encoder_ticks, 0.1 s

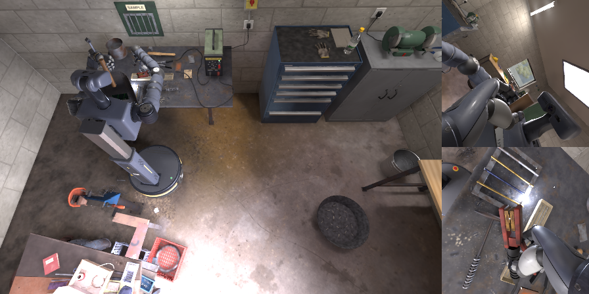R joints 87 -1 -89 48 85 -91 -40, 604 -26 939, -2 -64 -77, 3 77 -64, 23, tips 15 27 125, 21 65 126, 3 64 125, -12 59 121, -27 61 109. L joints 53 25 -21 115 145 -68 64, 293 58 1324, -93 -29 24, -30 95 0, 21, tips 16 -28 124, 21 -65 126, 5 -65 126, -12 -64 122, -27 -60 108. Torso joints 681. Base. Camera -596 -772 2280, 41 6 -91, 12 -99 -1
3037,2041,1038,2595,3012,1012,1599,23,15,27,125,21,65,126,3,64,125,-12,59,121,-27,61,109,2648,2331,1804,3361,3701,1273,2776,21,16,-28,124,21,-65,126,5,-65,126,-12,-64,122,-27,-60,108,681,0,0,2048

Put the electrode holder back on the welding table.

3036,2040,1038,2596,3011,1014,1599,8,16,52,117,20,50,121,4,55,121,-12,57,120,-27,60,109,2648,2332,1804,3363,3702,1276,2778,6,19,-64,108,20,-43,117,5,-56,123,-12,-59,120,-27,-59,108,681,0,0,2048
